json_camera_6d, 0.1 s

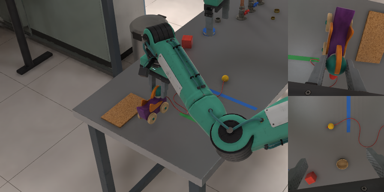R 244 -240 1477, 9 77 63, -53 57 -62, 110. L 45 -16 1414, 1 73 68, -77 -43 48, 35. Camera 1812, -8 -77 -63
{"right": {"position": [0.244, -0.240, 1.477], "rotation": [0.842, 0.282, -0.460, -0.532, 0.572, -0.624], "gripper": 0.110}, "left": {"position": [0.045, -0.016, 1.414], "rotation": [-0.642, 0.527, -0.556, -0.767, -0.432, 0.475], "gripper": 0.035}}

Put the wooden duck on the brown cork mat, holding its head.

{"right": {"position": [0.244, -0.240, 1.476], "rotation": [0.842, 0.282, -0.459, -0.532, 0.571, -0.625], "gripper": 0.110}, "left": {"position": [0.005, -0.036, 1.441], "rotation": [-0.641, 0.524, -0.560, -0.767, -0.438, 0.469], "gripper": 0.020}}
